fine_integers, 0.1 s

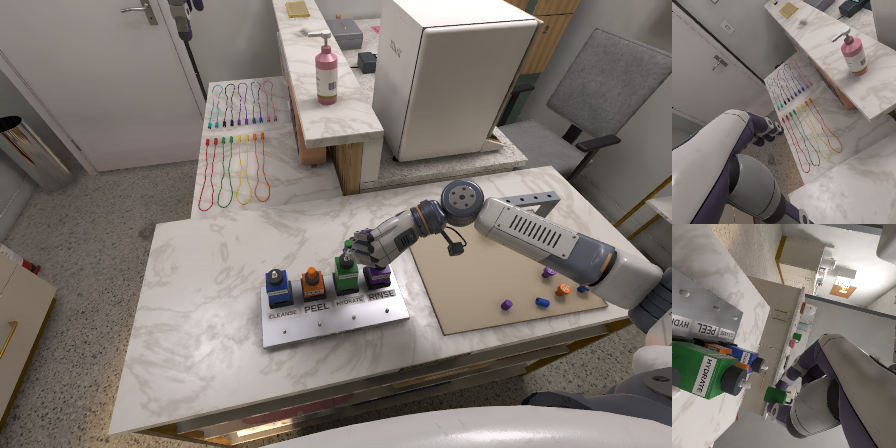R 459 -118 190, 56 66 -50, -76 64 0, 5, tips 15 32 124, 16 58 126, 7 45 62, -10 43 56, -22 42 51. L 620 81 560, 0 0 -100, -100 0 0, 96, tips 15 12 123, 21 -106 124, 4 -106 125, -13 -107 122, -28 -104 102. Base. Camera 125 -15 688, 62 -13 -77, -20 -98 0
45866,-11771,18962,-9027,19350,5173,521,1503,3163,12418,1568,5824,12589,681,4546,6213,-999,4281,5577,-2190,4211,5069,61974,8071,55980,22218,-22208,3,9600,1510,1198,12309,2107,-10565,12424,400,-10619,12530,-1251,-10689,12154,-2812,-10438,10221,0,0,0

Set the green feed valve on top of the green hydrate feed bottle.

45830,-11694,17954,-9007,19289,5261,0,1634,4737,11894,1867,4234,11983,678,4551,6210,-1011,4308,5568,-2136,4168,5102,61971,8054,55975,22225,-22206,4,9600,1510,1198,12309,2107,-10565,12424,400,-10619,12530,-1251,-10689,12154,-2812,-10438,10221,0,-10,2
